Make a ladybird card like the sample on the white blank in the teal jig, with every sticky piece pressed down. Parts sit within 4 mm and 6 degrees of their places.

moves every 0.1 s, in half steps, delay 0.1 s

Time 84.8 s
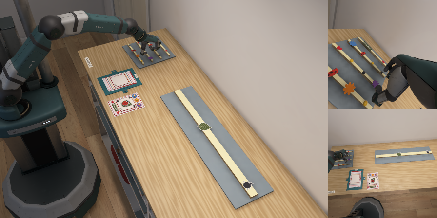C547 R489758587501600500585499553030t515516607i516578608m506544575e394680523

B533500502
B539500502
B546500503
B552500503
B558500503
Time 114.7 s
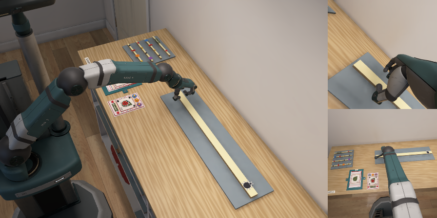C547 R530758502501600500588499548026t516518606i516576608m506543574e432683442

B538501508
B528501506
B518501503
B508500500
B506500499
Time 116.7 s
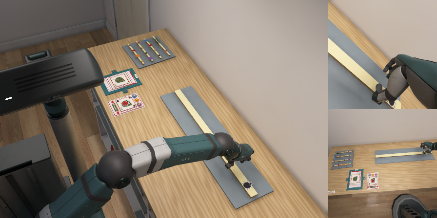C547 R577758412501600500590499544026t516518606i516576608m506543574e477683355

B537500495
B528500497
B517500497
B507500499
hold
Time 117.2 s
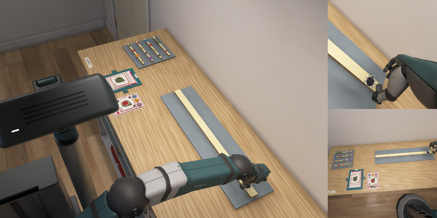C547 R585758394501600501590499543026t516518606i516576608m506543574e483683342

hold
hold
hold
hold
R492514509 B500500500
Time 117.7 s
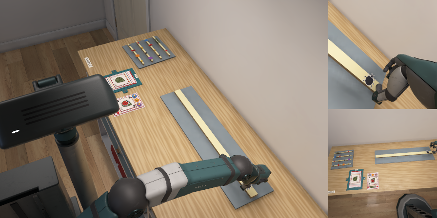C547 R585758395501600500590499543026t516518606i516576608m506543574e482683343

R486530517502498499500
R486534517500496500500
R489530512
R494524508
R497520503
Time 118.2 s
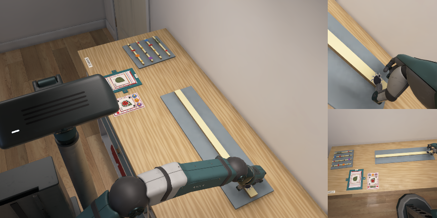C547 R582765398501600501589499545026t516518606i516576608m506543574e483684344

R498512501
hold
hold
Rt501504500i501495500
hold
R500498500501500498500i500495500
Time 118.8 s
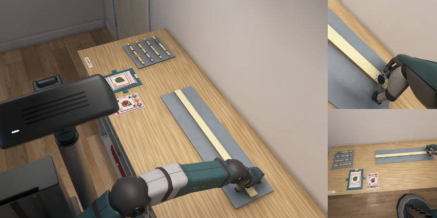C547 R582767399501600501589499545023t517520606i517573608m506543574e483685345

Rt500502500i499500500
R500500500500500500500t499498500i500499500
Rt499500500i500497499m500500497
hold
Rt500502499i500496499m500500497
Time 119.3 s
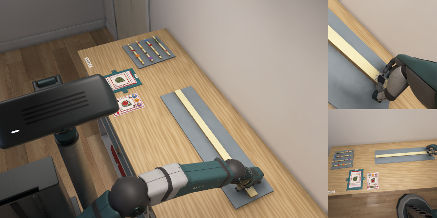C547 R582767399502600501589498545021t516521606i517571608m506543573e483685344

Rt500503499m500500497
Rm500500497
Ri501496499m500500497
Rm500500497
hold
hold
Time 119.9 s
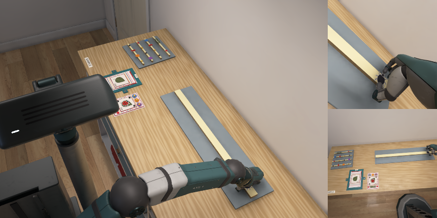C547 R582767399502600501589498545020t517522606i517571608m506544567e483685344

R500502500
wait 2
R500500500
R500498500
R500492500
R498486501
R493470498
R484456494
